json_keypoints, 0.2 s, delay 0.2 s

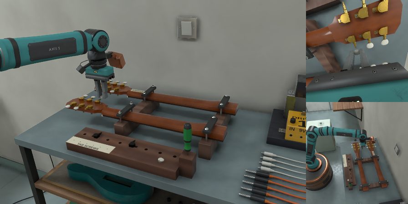R 813 -220 103, -1 -1 -100, 7 100 -1, 18. Base. Camera -72 -845 555, 83 37 -42, 39 -92 -4
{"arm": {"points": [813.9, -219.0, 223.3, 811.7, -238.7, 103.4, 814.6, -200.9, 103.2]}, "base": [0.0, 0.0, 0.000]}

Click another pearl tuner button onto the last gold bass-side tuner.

{"arm": {"points": [814.0, -218.9, 218.3, 812.1, -235.9, 98.4, 814.6, -203.4, 98.2]}, "base": [0.2, 0.0, 0.000]}
